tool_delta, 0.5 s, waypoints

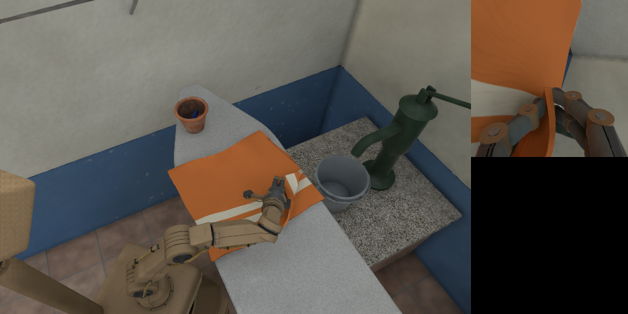R 111 863 512, 22 47 85, 12 -88 46, 0, tips 0 -8 123, 10 5 124, -10 5 124. Camera 1791, -2 82 58, 100 3 0

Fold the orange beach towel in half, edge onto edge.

R498496500t500525485i500480489m500481489
